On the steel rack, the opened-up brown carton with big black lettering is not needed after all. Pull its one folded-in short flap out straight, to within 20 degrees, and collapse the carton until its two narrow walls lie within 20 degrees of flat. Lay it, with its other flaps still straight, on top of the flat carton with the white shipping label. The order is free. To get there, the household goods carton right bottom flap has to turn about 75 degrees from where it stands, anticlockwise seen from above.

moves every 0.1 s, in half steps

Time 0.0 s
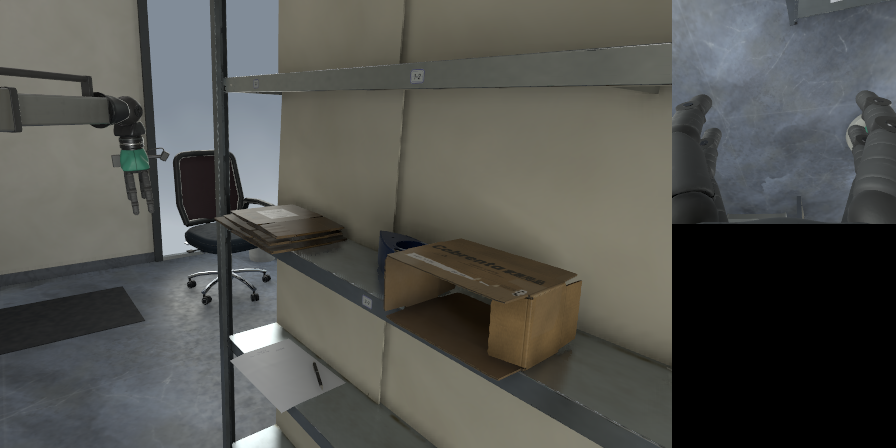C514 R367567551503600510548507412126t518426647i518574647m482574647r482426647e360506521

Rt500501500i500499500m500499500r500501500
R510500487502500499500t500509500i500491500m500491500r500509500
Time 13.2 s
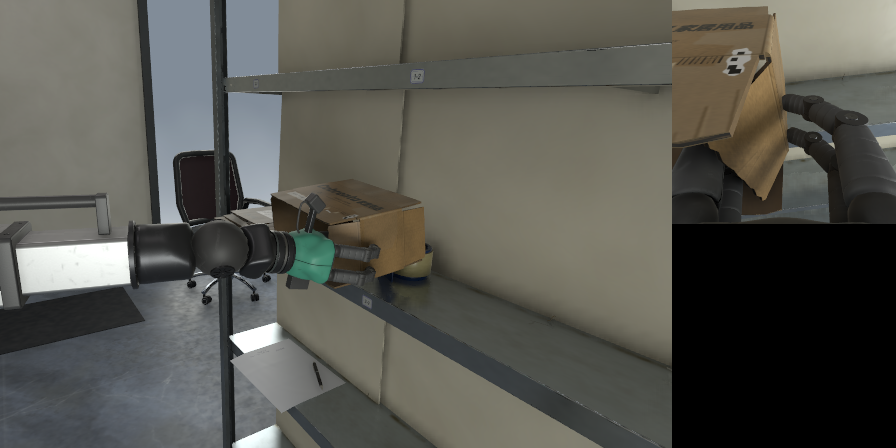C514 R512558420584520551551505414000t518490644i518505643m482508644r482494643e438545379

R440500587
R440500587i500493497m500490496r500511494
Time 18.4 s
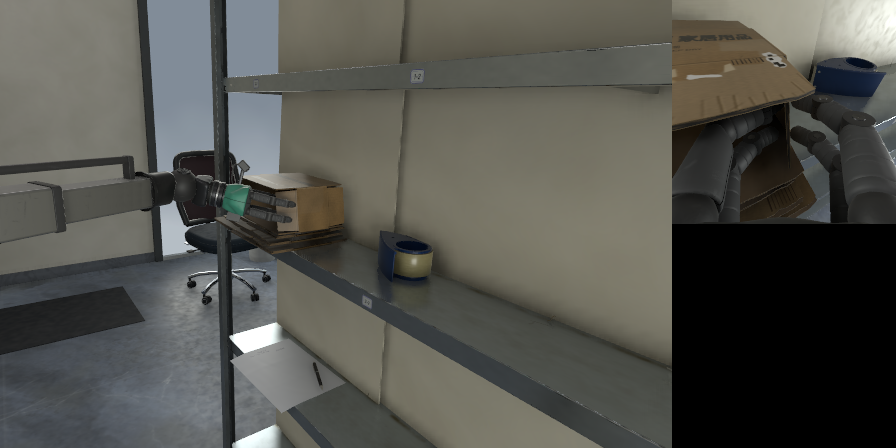C514 R473560505597523512514490402003t518494646i518514646m482513646r482487646e401545476

Rt500509495i500483493m500483493r500517493
Rt500512494i500481492m500481492r500519492
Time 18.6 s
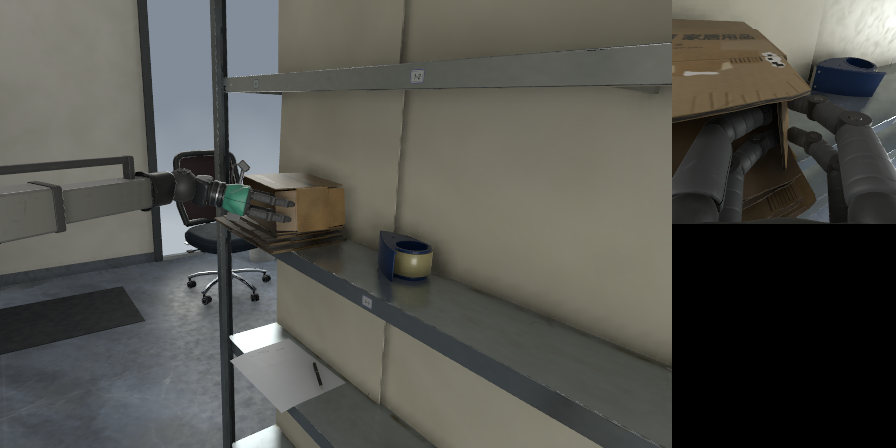C514 R473560505597523512514490402000t518495646i518509644m482508645r482494644e401545476

R500500500498498501500i500485494m500485494r500513495
R499502503489494500500t500512494r500513494
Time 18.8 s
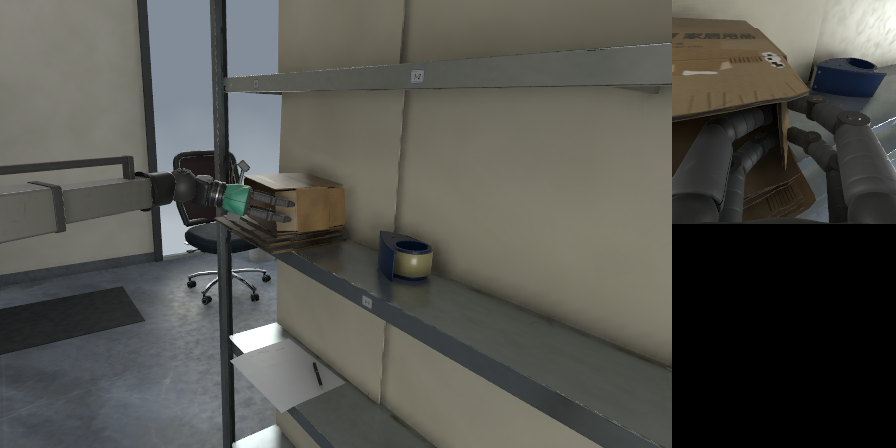C514 R473560505596523512516488402000t518495646i518509645m482508645r482494644e401545476

R496502501485488500500
R497500499484480498500
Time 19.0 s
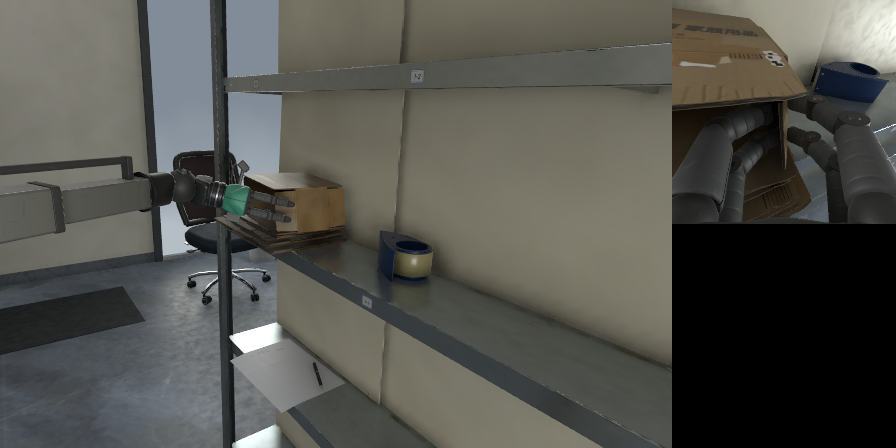C514 R473560505596524516521482404000t518495646i518509645m482508645r482494644e401545475

R499500498486474497500i500485493
R501502497488472498500
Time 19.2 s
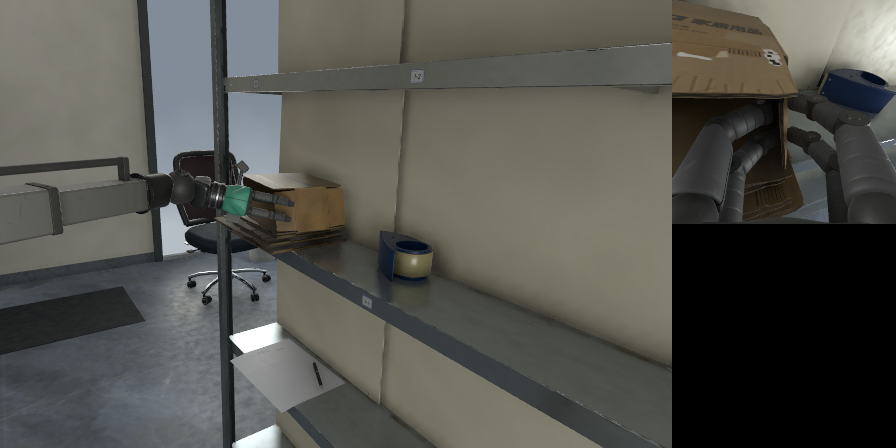C514 R473560506594524525530476408000t518495646i518509645m482508645r482494644e402545470

R500502496490472497500
R500500496490474496500
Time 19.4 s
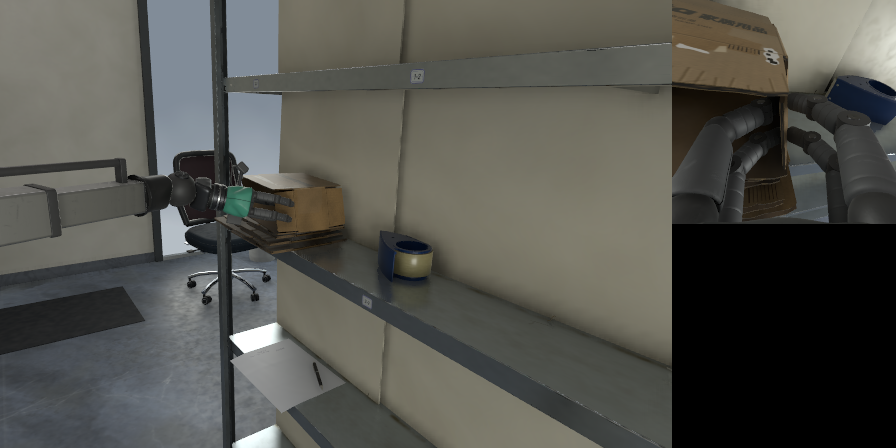C514 R473560505591524534539473412000t518495646i518509645m482508645r482494644e403545465

R499500498487474494500
R500500500484476493500
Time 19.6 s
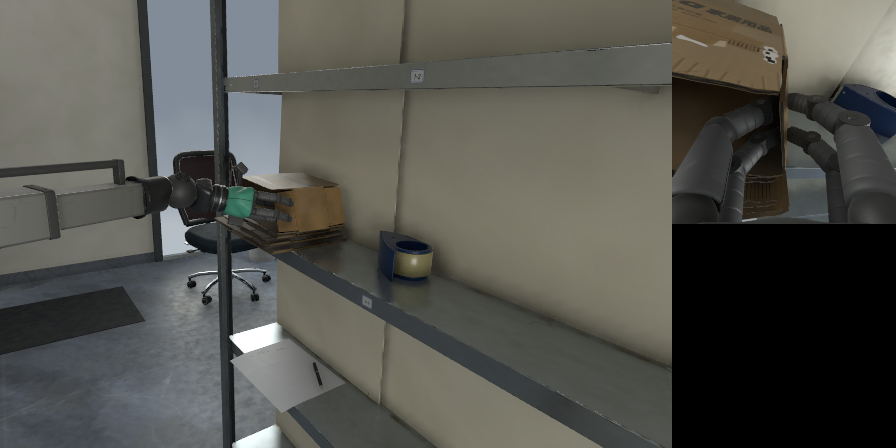C514 R473560505588524541547467418000t518495646i518509645m482508645r482494644e404545461

R500500500484478493500
R498500501486482493500
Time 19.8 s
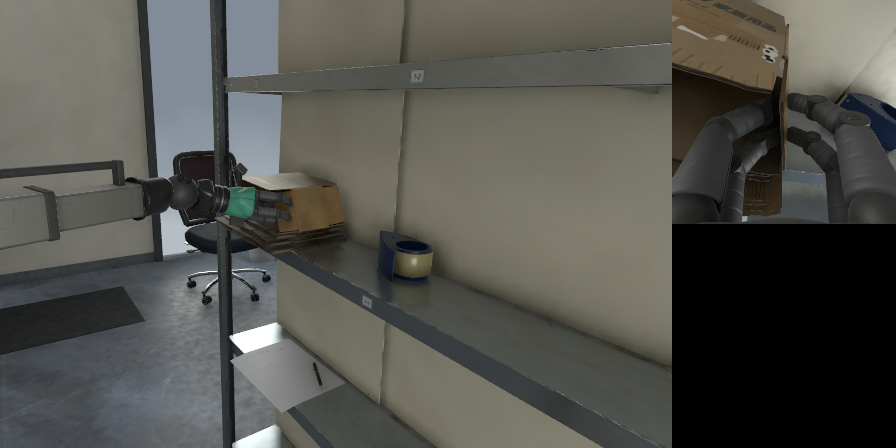C514 R473560506586524545551462423000t518495646i518509645m482508645r482494644e405545457

R500500500490488496500t500506497i500492497m500493497r500507497
Rt500499500i500499500m500499500r500501500
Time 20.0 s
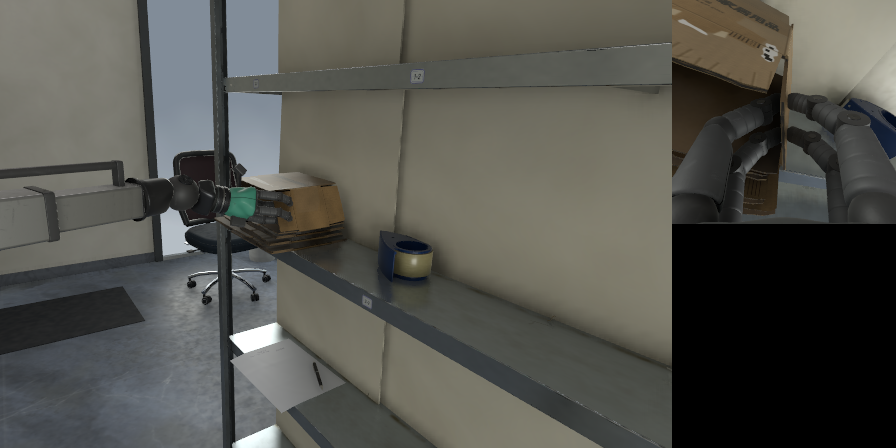C514 R473560506584524548554458427000t518495646i518509645m482508645r482494644e406545456

R500500500500498500500t500498500i500501500m500501500r500499500
Rt500497500i500503500m500503500r500497500
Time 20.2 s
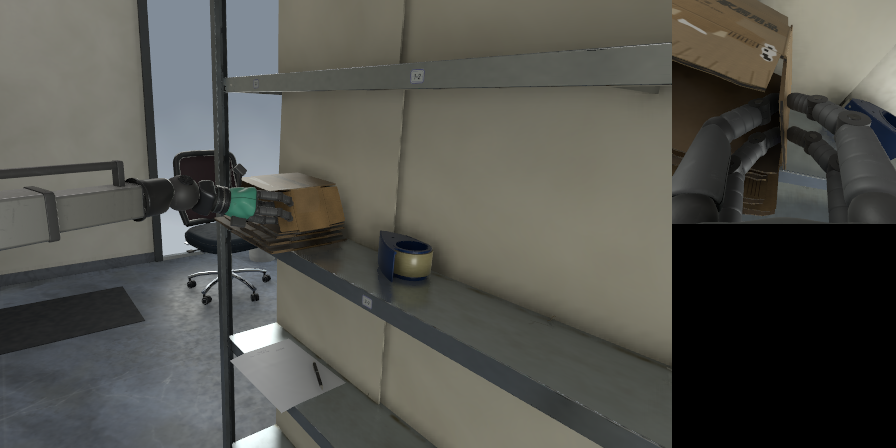C514 R473560506584524549554458427002t518493646i518510645m482509646r482492645e406545455

Rt500497500i500504500m500504500r500496500
Rt500491500i500508500m500508500r500492500
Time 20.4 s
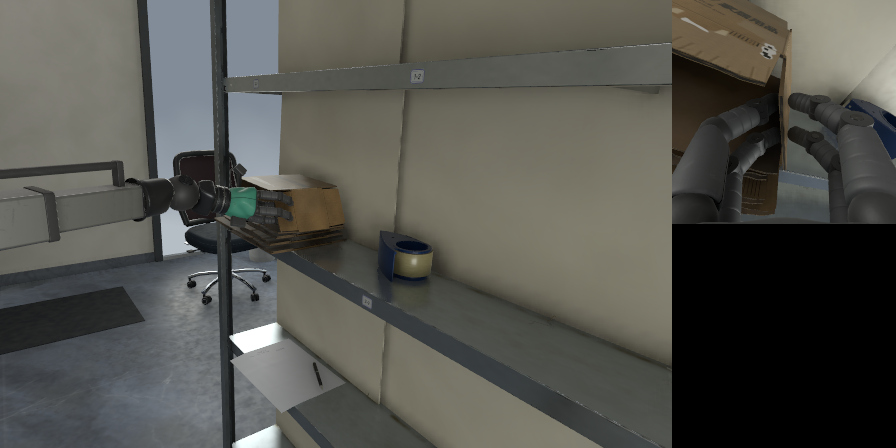C514 R473560506584524549554458427006t518491646i518512645m482512646r482490645e406545455

Ri500506501m500507501r500492502
Rt500493501i500504501m500505501
